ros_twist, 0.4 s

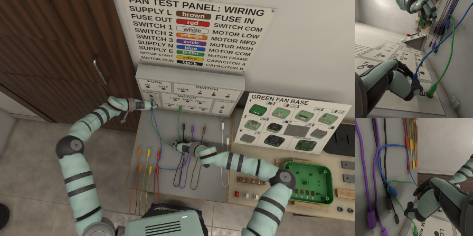R 516 11 62, 63 13 -76, -20 98 0, 10, tips 15 24 91, 15 56 92, 5 36 63. L 668 177 97, 49 -30 -82, 0 94 -34, 0, tips 19 -32 89, 15 -49 91, 5 -38 53. Base. Camera 223 -11 1146, 35 5 -93, 14 -99 0

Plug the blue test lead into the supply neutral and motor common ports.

right_twist: {linear: {x: 0.000, y: 0.000, z: 0.000}, angular: {x: 0.00, y: 0.00, z: 0.00}}
right_gripper: {position: 0.010}
right_thumb: {thumb_x: 0.000, thumb_y: 0.000, thumb_z: 0.000}
right_index: {index_x: 0.000, index_y: 0.000, index_z: 0.000}
right_middle: {middle_x: 0.000, middle_y: 0.000, middle_z: 0.000}
left_twist: {linear: {x: 0.010, y: 0.003, z: -0.002}, angular: {x: 0.00, y: 0.00, z: 0.00}}
left_gripper: {position: 0.000}
left_thumb: {thumb_x: 0.000, thumb_y: 0.000, thumb_z: 0.000}
left_index: {index_x: 0.000, index_y: 0.000, index_z: 0.000}
left_middle: {middle_x: 0.000, middle_y: 0.000, middle_z: 0.000}
cmd_vel: {linear: {x: 0.000, y: 0.000}, angular: {z: 0.000}}
